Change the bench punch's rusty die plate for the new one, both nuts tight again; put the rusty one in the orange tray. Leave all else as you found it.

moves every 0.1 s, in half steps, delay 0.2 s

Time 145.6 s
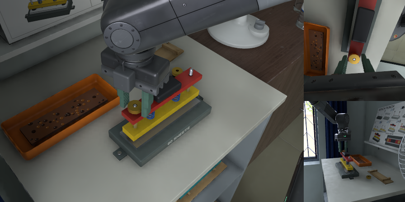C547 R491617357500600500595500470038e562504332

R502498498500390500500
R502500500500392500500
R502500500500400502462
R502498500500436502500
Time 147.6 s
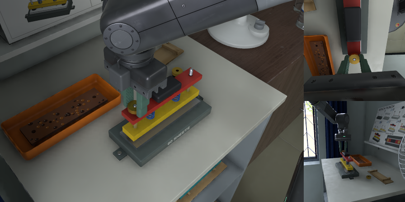C547 R491617357500600500555500417027e562504332

R502498500500610500500
R502498500500610500500
R502498500500612500500
R502498500500612500500
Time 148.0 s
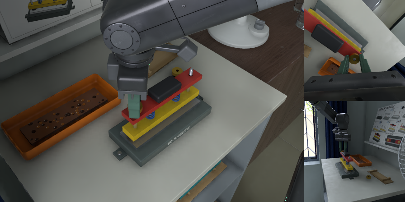C547 R491617357500600500486500401027e562504332

R502498500500610500500
R502498500500610500500
R502498500500612500500
R502498500500612500500
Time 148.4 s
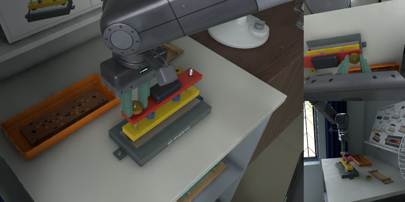C547 R491617357500600500412500453027e562504332

R502498500500610500500
R502498500500610500500
R502498500500612500500
R502498500500612500500
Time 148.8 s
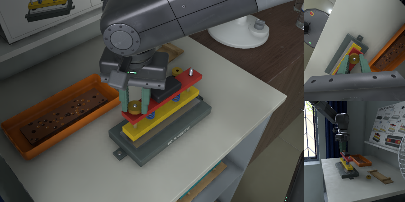C547 R491617357500600500406500534027e562504332

R502498500500610500500
R502498500500610500500
R502498500500604500511
R502498500500566500500
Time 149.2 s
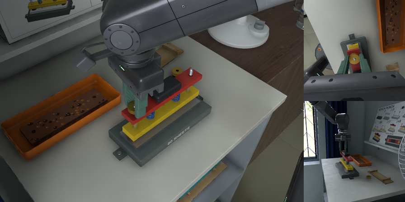C547 R491617357500600500462500593027e562504332

hold
hold
hold
hold
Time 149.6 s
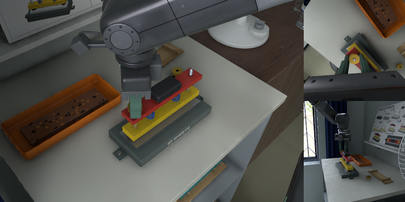C547 R491617357500600500491500600038e562504332

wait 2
R502500500500458500500
R502500500500414500500
R502498500500398500500
R502498500500398500500
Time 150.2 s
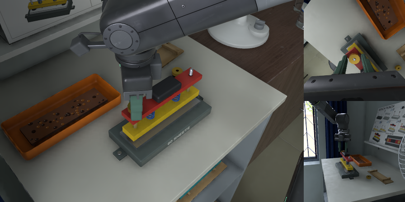C547 R491617357500600500469500595038e562504332

R502498500500398500500
R502500500500398500500
R502498500500398500500
R502498500500396500500
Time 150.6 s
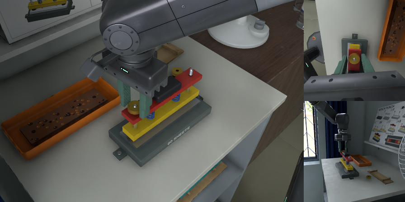C547 R491617357500600500412500547038e562504332

R502498500500396500500
R502500500500398500500
R502500500500398500500
R504498500500398500500
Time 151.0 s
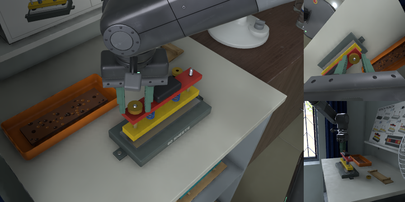C547 R491617357500600500404500471038e562504332

R504498500500398500500
R502498502500398500500
R500498502500396500500
R502498500500396500500
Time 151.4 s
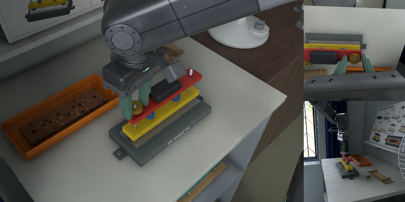C547 R492617357500600500443500418038e563504332

R502500498500398500500
R502500500500398500500
R502498500500400500500
R502498500500408500462
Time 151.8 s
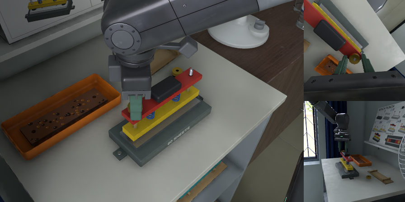C547 R491617357500600500527500404038e562504332

R502498500500440500500
R502500500500476500500
hold
hold
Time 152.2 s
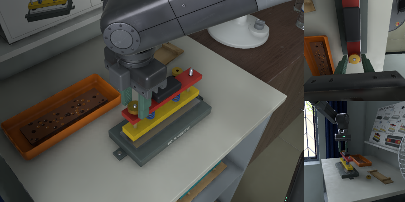C547 R491617357500600500572500431038e562504332

R502498500
R502498500500506500500
R502498500500540500500
R502498500500578500500
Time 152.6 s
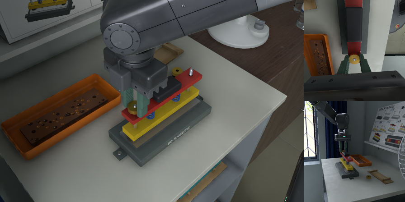C547 R491617357500600500573500432027e562504332

R502498500500594500500
R502498500500596500500
R502498500500596500500
R502498500500598500500
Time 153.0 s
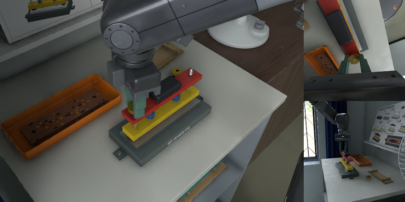C547 R491617357500600500525500403027e562504332

R502498500500598500500
R502498500500596500500
R502498500500596500500
R502498500500598500500
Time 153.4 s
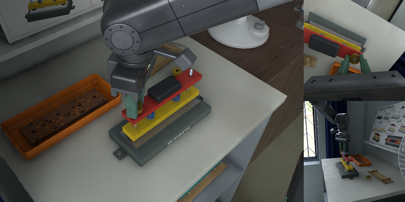C547 R491617357500600500454500411027e562504332

R502498500500598500500
R502498500500596500500
R502498500500596500500
R502498500500590500500
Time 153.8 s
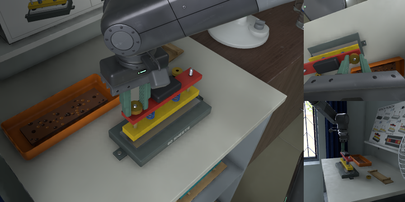C547 R491617357500600500407500464027e562504332

R502498500500558500500
hold
hold
hold
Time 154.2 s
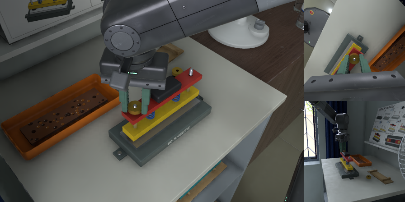C547 R491617357500600500401500516027e562504332

R502498500500524500500
R502498500500548500500
R502498500500556500500
R502498500500556500500
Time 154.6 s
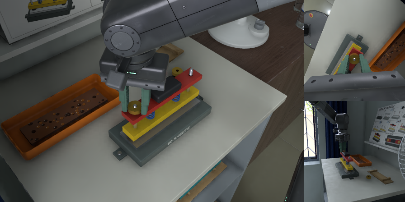C547 R491617357500600500404500527027e562504332

R502498500500558500500
R502498502500556500500
R502498502500536500500
R502498500500516502500
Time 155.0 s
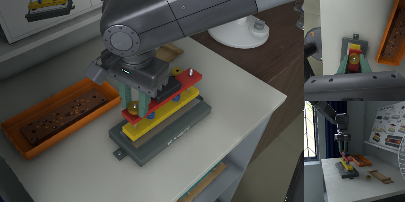C547 R491617357500600500422500563029e562504332

hold
hold
R502498500500500500511
hold
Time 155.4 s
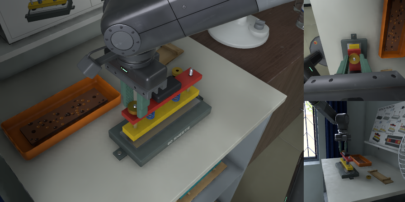C547 R491617357500600500429500571029e562504332

hold
hold
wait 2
R502496500500500500504
R502474500
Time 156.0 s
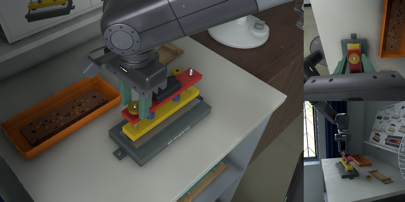C547 R491617357500600500430500571040e562504332

R504452502
R510450514500490500500
R516462532500474500500
R526480560500446500500
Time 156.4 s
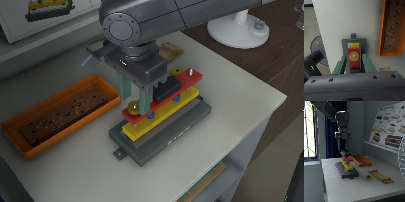C547 R492611357500600500429500570044e567503332

R538494582500420500500
R544508592500404500500
R544514594500398500500
R542520594502396500500
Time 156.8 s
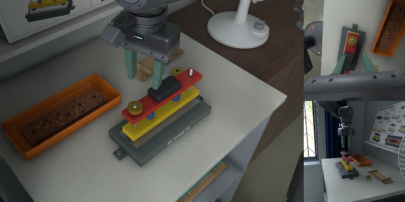C547 R498607371500600500405500531044e570502337

R542522594502396500500
R542528592502396500500
R540534590502396500500
R538542586502396500500
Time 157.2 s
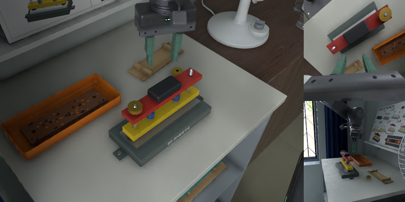C547 R507612392499600500411499455044e569503345

R536552580502398500500
R532566568502402498500
R524574552502410498500
R514566528502438500500
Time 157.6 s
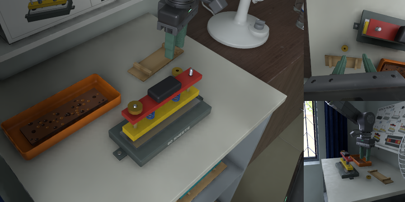C547 R515622410499600499467499406044e563508357

R508550510502466500500
R504526502
R502506500500496500500
hold
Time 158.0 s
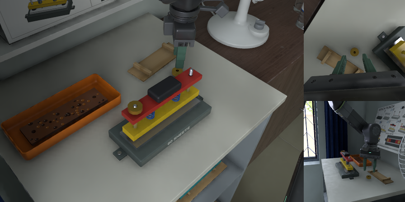C547 R518636416500600500507500400044e559513363

hold
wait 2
R500500498
R500500496
hold
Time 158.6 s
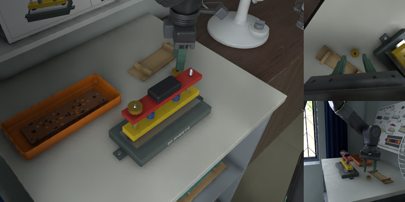C547 R518636416500600500507500400044e559513363

R500498498
hold
hold
R502528498
R502552498
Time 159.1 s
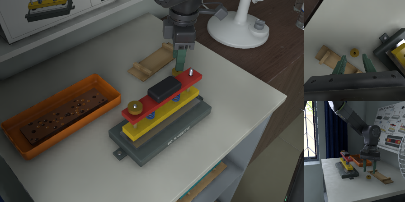C547 R518636416500600500507500400044e558513363

R502546498500502500500
R502524498500504500460
R502508498500502500460
R502502498500498500460
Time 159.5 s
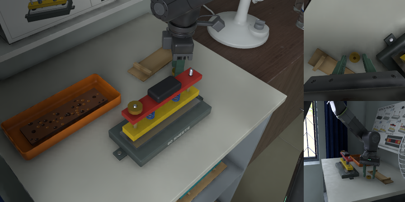C547 R518645415500600500506500400044e554516366

R502498498502498502469
hold
R500498500500500500500
R500498500
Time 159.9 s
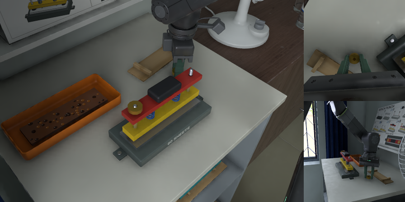C547 R518645415500600500506500400027e554516366

hold
R502498498
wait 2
R500470498500494500500
R502442494500482500500
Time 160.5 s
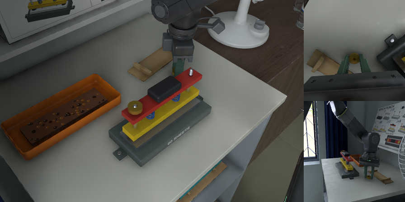C547 R518645415500600500506500400027e554517366

R504430482500448500500
R504434470500414500500
R504438462500398500500
R506442458500394500500
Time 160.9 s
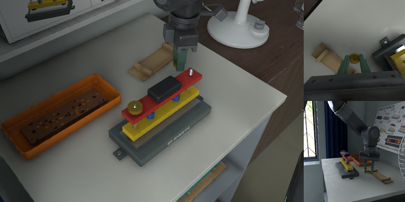C547 R518634413500600500534500406027e561510359

R508444456500394500500
R508446454500394500500
R506448452500392500500
R506450450500392500500
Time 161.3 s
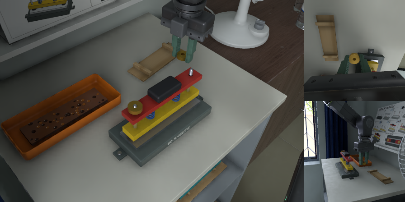C547 R519621404500600500591500458027e570504350

R508452450500392500500
R508456448500396500500
R508464448500406500500
R508478450500420498500
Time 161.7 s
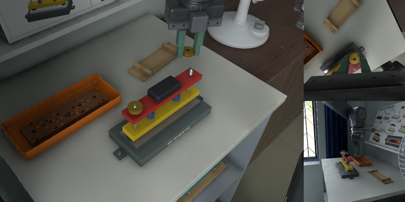C547 R520611393500600501593500537027e579500341

R506502468498448500500
R502522484498476500500
R502520496
R500506498500498500500
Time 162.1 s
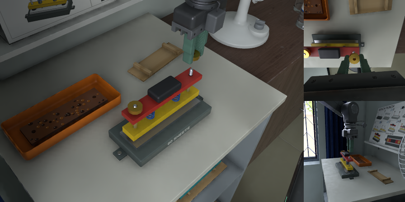C547 R521608385500600500564500577027e582499338

hold
hold
R502508500
R504518500
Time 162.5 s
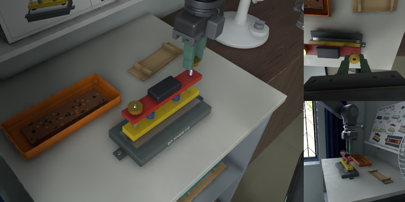C547 R521610384500600500562500578027e581499338

R502518500
R500514500
R502512500
R502510500
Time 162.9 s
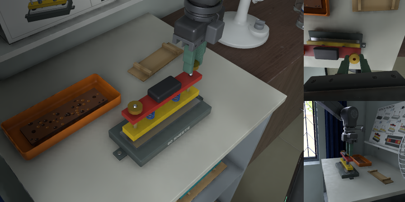C547 R521613384500600500562500578027e579499339

hold
hold
hold
R500504500
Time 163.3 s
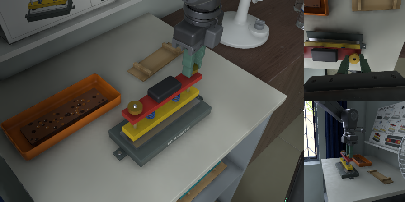C547 R521615385500600500562500578027e579500339

R500508500500508500500
R500506498500546500500
R500502498500588500500
R500502498500608500500
R500502500500612500500
